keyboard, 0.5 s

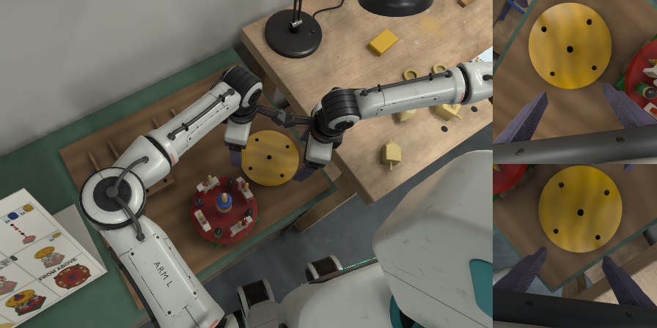R 197 804 317, -5 100 2, 21 -1 98, 100. L 41 803 352, 5 100 -1, -21 1 -98, 100. Base. Camera 871, 6 94 35, 100 -7 0

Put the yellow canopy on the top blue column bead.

R> f27 L> a1 f27 s1
